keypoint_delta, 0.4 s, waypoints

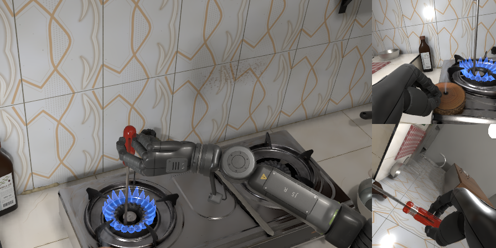R -42 742 850, -70 3 72, -72 0 -70, 17, tips 15 31 124, 24 63 126, 6 63 125, -10 43 56, -22 41 51. L -86 985 708, 10 76 64, 74 38 -56, 0, tips 14 -42 123, 22 -51 126, 4 -50 125, -13 -51 122, -28 -53 109. Base. Camera 1016, 6 63 78, 100 -9 0

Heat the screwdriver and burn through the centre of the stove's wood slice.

R500500500489500490510500511t501524491i498489497m499487495 L500504500500501500500501500t501497500i500503499m500501500r500500500
